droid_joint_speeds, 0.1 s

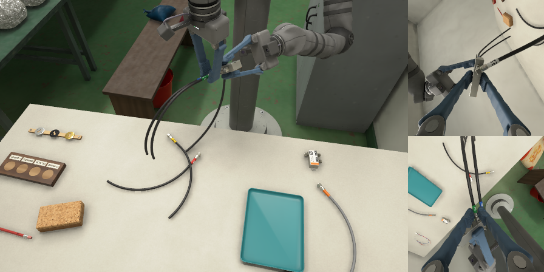R joints 89 7 -62 49 129 -143 -44, 666 -79 279, -4 3 -100, -65 -76 0, 10. L joints 27 16 -36 108 24 -26 70, 641 -42 281, 76 -64 13, 49 42 -77, 16. Camera 1228 13 753, -61 -13 -78, -16 99 -4

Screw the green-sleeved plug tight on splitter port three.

[0.01, 0.00, 0.00, -0.01, 0.01, -0.01, 0.00, 0.94, 0.20, 0.23, -0.29, 0.05, -0.50, 0.02, -0.59, 1.00]
